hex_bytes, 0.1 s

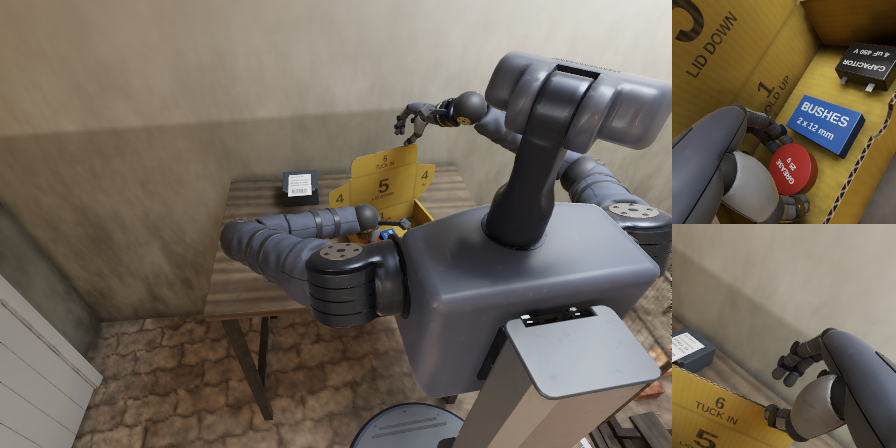R 164 557 926, -36 91 20, -33 -32 88, 26, tips 15 26 125, 24 67 125, 7 67 125, -10 40 66, -21 39 60. L 77 853 811, 0 100 0, -16 0 -99, 53, tips 15 -11 125, 24 -80 126, 6 -79 126, -10 -43 56, -22 -42 51. Base. Camera 873, -3 69 73, 100 4 0

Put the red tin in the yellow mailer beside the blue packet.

800800800800800800B9F80080080080080080080080080080080080080080080080080080080080080050D8007F080080080080080080080080081A80D7F77F581C800800800
